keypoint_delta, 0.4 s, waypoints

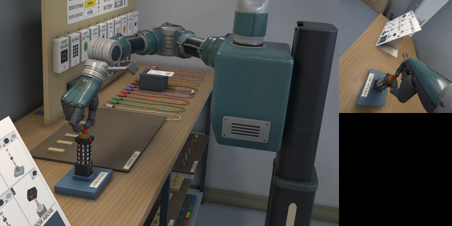R -196 451 1135, -3 100 -2, -45 -3 -89, 2, tips 18 34 106, 18 58 108, 6 45 63, -10 43 56, -22 42 51. Base. Camera 605, 2 32 95, 100 -6 0

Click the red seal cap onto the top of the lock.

R501522501500500498504500506t504523483i505476484m500500500r500499501l500500500 B500500500
